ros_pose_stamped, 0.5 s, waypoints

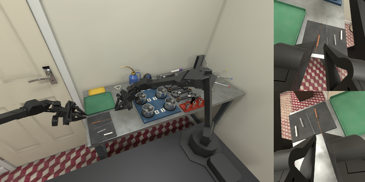R 412 -101 93, 6 68 -73, 100 -7 2, 15. L 424 90 92, -4 -72 -69, -100 4 1, 20. Camera -128 -30 695, 71 -27 -65, -36 -93 0
right_pose: {position: {x: 0.4116, y: -0.1013, z: 0.0932}, orientation: {x: -0.680, y: -0.636, z: -0.272, w: 0.242}}
right_gripper: {position: 0.0150}
left_pose: {position: {x: 0.4235, y: 0.0901, z: 0.0923}, orientation: {x: 0.638, y: -0.662, z: 0.269, w: 0.289}}
left_gripper: {position: 0.0199}

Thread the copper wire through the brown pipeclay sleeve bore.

finished: true
